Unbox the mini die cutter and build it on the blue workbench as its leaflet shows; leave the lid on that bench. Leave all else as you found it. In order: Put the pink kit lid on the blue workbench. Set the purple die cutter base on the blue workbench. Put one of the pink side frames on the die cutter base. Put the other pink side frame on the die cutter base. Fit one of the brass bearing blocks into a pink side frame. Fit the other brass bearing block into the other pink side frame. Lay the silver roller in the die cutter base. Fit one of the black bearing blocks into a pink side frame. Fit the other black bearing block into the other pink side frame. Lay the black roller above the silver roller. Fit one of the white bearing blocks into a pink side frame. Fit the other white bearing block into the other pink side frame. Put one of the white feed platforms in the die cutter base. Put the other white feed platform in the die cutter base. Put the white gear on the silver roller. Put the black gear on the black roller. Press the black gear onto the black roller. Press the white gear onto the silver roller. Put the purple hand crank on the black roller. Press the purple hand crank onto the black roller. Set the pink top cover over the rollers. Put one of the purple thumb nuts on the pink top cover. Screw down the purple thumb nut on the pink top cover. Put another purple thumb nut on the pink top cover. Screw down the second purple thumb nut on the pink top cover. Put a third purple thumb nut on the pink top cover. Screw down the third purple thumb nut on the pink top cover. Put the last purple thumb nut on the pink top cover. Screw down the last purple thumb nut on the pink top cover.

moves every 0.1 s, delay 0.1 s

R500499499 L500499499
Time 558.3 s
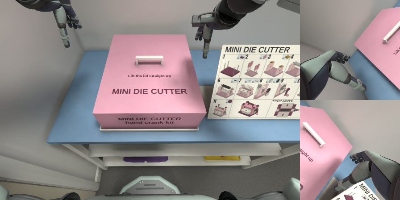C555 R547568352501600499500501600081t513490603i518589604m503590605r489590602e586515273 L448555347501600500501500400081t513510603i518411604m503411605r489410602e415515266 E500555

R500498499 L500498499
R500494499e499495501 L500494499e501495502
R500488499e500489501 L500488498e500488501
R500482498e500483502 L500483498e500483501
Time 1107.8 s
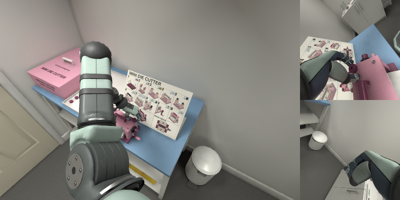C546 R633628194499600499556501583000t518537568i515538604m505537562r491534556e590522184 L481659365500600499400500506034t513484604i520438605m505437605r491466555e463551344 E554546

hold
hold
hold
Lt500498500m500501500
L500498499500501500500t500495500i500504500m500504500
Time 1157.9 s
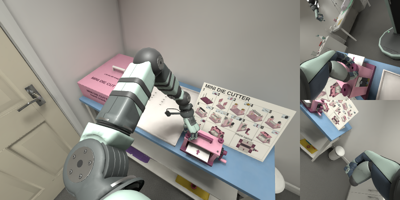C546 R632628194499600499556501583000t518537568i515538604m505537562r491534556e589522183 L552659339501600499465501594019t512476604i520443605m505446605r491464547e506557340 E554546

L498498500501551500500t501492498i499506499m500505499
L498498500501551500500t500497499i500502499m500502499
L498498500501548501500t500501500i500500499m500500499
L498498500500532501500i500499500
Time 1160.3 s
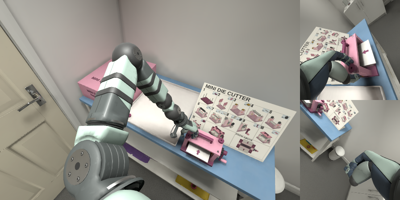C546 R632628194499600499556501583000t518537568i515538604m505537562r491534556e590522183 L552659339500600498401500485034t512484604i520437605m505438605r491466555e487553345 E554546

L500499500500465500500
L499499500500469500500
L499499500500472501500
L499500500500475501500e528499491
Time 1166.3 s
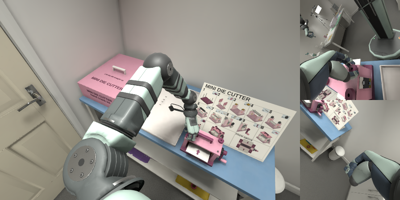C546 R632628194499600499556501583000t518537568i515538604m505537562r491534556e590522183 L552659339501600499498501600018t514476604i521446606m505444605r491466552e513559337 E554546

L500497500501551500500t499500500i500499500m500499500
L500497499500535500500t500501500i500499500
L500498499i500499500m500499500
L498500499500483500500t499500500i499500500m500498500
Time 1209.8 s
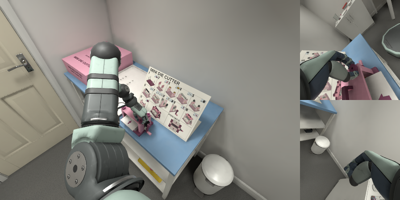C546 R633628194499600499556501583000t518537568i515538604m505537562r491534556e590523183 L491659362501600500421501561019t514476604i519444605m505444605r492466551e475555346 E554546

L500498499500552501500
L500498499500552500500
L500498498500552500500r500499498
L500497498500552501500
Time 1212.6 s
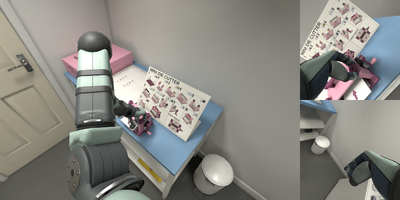C546 R632628194499600499556501583000t518537568i515538604m505537562r491534556e590522184 L491658363500600501427501432022t512478605i520444606m506443606r492466555e464544341 E554546

L498500500500544500500t502486496i499507498m499508497
L499499500500549500500t500487496r500500497
L499499500500551500500i499508498m500508497
L499499499501553500500r500500498
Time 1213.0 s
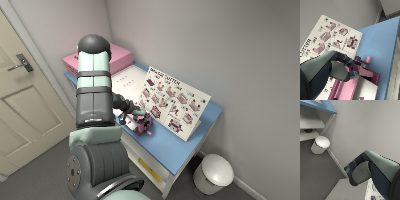C546 R633628194500600499556501583000t518537568i515538604m505537562r491534556e590522183 L491659363501600500401501487019t515476604i520445606m504444605r492466553e466548343 E554546

L499498499501554500500t498488497r500500498
L499498499500553500500
L499498499500553501500r500500498
L500498499500553501500
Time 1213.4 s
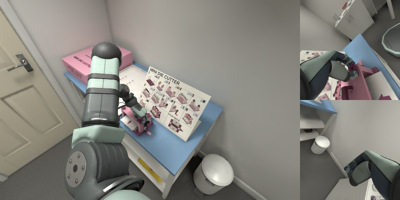C546 R632628194499600499556501583000t518537568i515538604m505537562r491534556e590522183 L491659362501600500421501561019t514476605i521445606m505444605r492466551e475555346 E554546

L500498499500552501500t498488496r500499498
L500498499500552500500
L500497499500552500500t498489496i499506498r500499498
L500497499500553501500t499488496i499507498
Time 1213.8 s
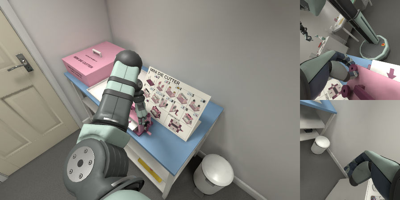C546 R632628194500600499556501583000t518537568i515538604m505537562r491534556e590522183 L491659362501600499497501600019t513476604i520446605m505444606r492465548e494561345 E554546

L501497499500551501500t499494499i499503499m500504499
L501496498500549500500t501500500i500499500m500501500r500500501
L501496498500539500500m500499500
L501497499501522500500t500501500i500499500
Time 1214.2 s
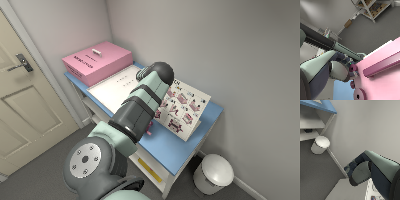C546 R632628194499600499556501583000t518537568i515538604m505537562r491534556e590522183 L491659362500600499558501582021t514478605i521445606m505444606r492465548e520568334 E554546

L499498499501509500500m500498500
L498499499t499501500i499500500
Lt499505500i500496500m500495500
L499500500t499507499i499493499m500495499r500501503
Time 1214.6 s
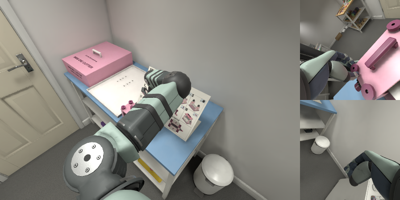C546 R632628194499600499556501583000t518537568i515538604m505537562r491534556e590522183 L491658362499600499568501573025t514479605i520443606m505442606r492465549e523569332 E554546

Lt499505499i500495499r500501505
Lt499502500i500497500
L498500499500490499500r500500504
L498500499500471499500m501500500
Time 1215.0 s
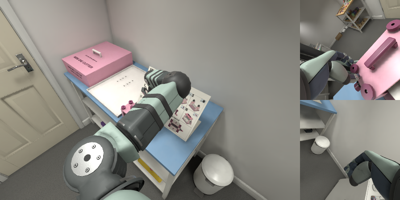C546 R632628194499600499556501583000t518537568i515538604m505537562r491534556e590522183 L491659362499600500567501574035t512485604i520437605m505437605r492466553e521568334 E554546

L497501499500456499500i500501500e438481534
L496501500500450499500
L497500500500448499500
L499500499500447499500
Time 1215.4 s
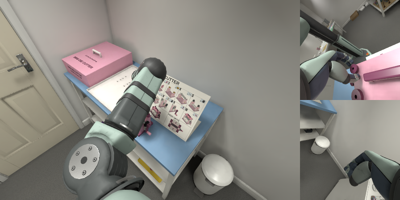C546 R632628194499600499556501583000t518537568i515538604m505537562r491534556e590523183 L491659362500600500508500600035t512484605i520437605m506437605r492466555e495561345 E554546

L500500498500446500500
L501500497500447500500
L500499498500448499500
L499499499500447499500
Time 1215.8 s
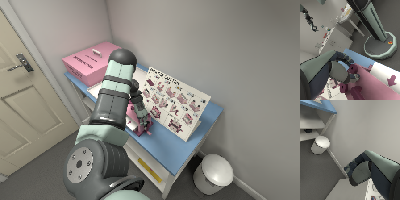C546 R632628194499600499556501583000t518537568i515538604m505537562r491534556e590523183 L491659362501600500435501576035t512484605i520438605m506437605r492466555e476556347 E554546

L499500499500447499500
L499500499500448500500
L499499499500458500500
L500499499501476500500
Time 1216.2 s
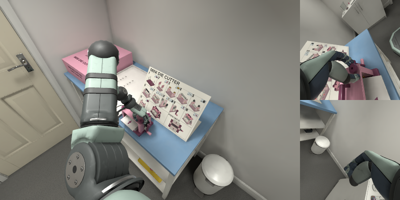C546 R633628194500600499556501583000t518537568i515538604m505537562r491534556e591523183 L491659362501600500400501508035t512484605i520438605m506437605r492466555e467549344 E554546

L500500499501491500500
L500499500500498500500
hold
hold
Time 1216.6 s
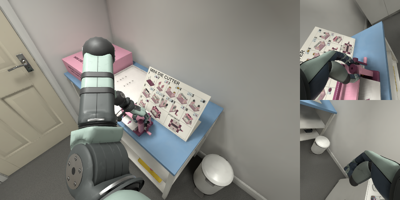C546 R633628194499600499556501583000t518537568i515538604m505537562r491534556e590523183 L491659363501600500400501493035t512484605i520438605m506437605r492466555e467548344 E554546

hold
Lt500496500i500504500m500503500
L500498499t500494500i500505500m500504500
Li500506500m500504500
L500499499500503500500t500495500i500506500m500504500
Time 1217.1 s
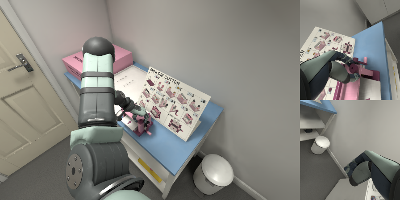C546 R633628194499600499556501583000t518537568i515538604m505537562r491534556e590523183 L491659363501600500400501494026t512480605i520442605m506441605r492466555e467548343 E554546

L499499499500514500500t500495500i500506500m500504500
L499499500500526500500t500500499i500502500m500504500
L499500500500532500500i499500499m500504500e506510504
L500500499500533500500t500495499i499505499m500501500
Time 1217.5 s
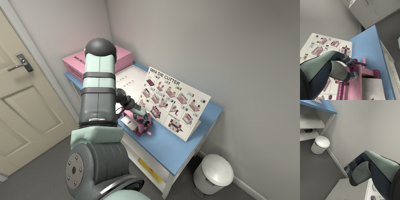C546 R633628194499600499556501583000t518537568i515538604m505537562r491534556e590523183 L491658363501600500402501520022t513478605i521444606m506444605r492466555e469551345 E554546

L499499499500532500500t501487497i499509498m500503498r500500499
L499499499500533500500t501484496i499510498m500505498r500500497
L499499498500533500500i499510497
L499499498500533501500i498511497
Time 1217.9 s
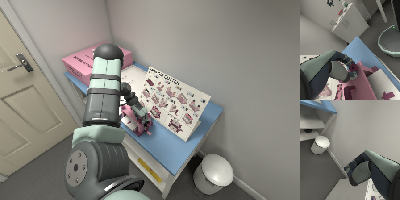C546 R632628194499600499556501583000t518537568i515538604m505537562r491534556e590522183 L491658363501600499423501564019t512476604i520444606m506445605r492466553e475555346 E554546

L499498498500533501500r500500498
L499498498500533500500t503485496i498511497m499506498r500500498
L499498498500533500500t504482495i498512496m499507497r500500498
L499498498501533500500t504480494i498513496m499508497r500500498
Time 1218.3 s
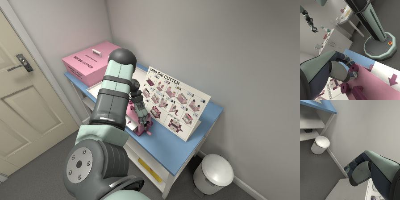C546 R632628194499600499556501583000t518537568i515538604m505537562r491534556e590522183 L491659362501600499463501593019t512476604i520445606m505446605r492466551e485559347 E554546

L499498498501532500500t503482494i499512496m500506497r500499498
L499498498500532501500t503480493i499513496m500507497r500499498
L499498498500533501500m500506497r500499498
L499497498500531500500
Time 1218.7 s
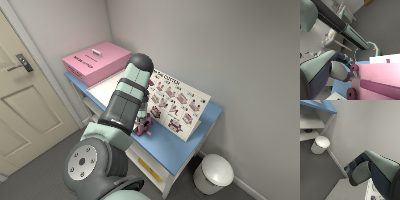C546 R632628194499600499556501583000t518537568i515538604m505537562r491534556e590522183 L491659362500600499511501599018t513476604i520445606m505447604r492465548e501563343 E554546

L499497498500519500500r500499499
hold
Lt498480493i497514495m501504498
hold
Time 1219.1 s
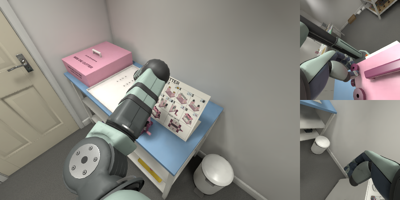C546 R632628194499600499556501583000t518537568i515538604m505537562r491534556e589522183 L491659362500600499534501594018t516476605i521444606m504448604r492464547e507564341 E554546

L498497499500501500500t498476491i497516495m501506498
L498497499501506500500t500468485i498520492m500510495
L498497499501511500500t500467484i498521492m500511495
L499497499500513501500
